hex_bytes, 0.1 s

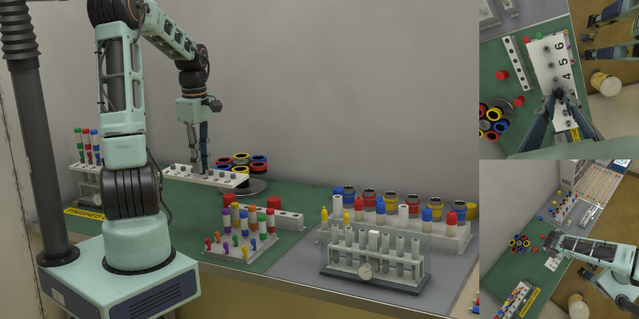R -143 557 1626, -1 100 0, -52 0 -85, 20. Base. Camera 1640, -2 32 95, 100 7 0

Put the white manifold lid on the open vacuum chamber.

92E80B80B800800800EC9800800800
